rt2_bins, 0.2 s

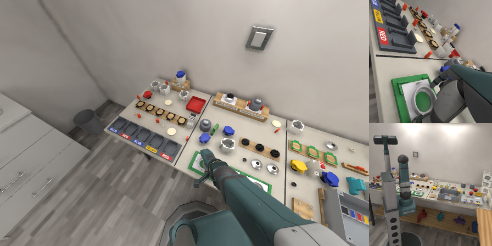R 95 400 27, 1 0 -100, 12 99 0, 48, tips 15 4 124, 15 90 125, 6 43 72. Base. Head 76 55. Camera -43 243 633, 14 56 -82, 97 -24 0

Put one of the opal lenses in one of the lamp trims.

0 128 128 129 128 128 128 128 128 128 128 128 128 128 128 128 128 128 128 128 128 128
